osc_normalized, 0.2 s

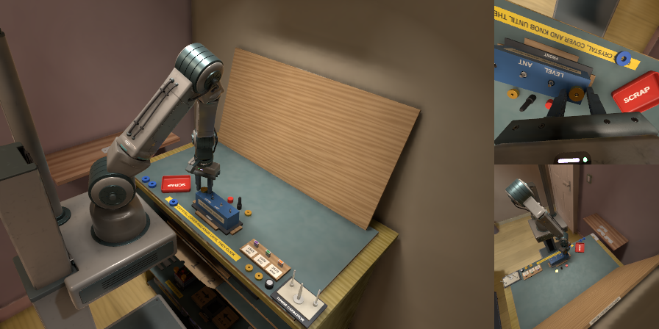R 412 65 913, 0 0 -100, -44 90 0, 36. Base. Camera -179 -739 1700, 59 58 -56, 73 -68 7

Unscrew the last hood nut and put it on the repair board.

[0.002, 0.001, -0.006, 0.000, -0.001, -0.540, 0.34, 0.000, 0.000, 0.000]
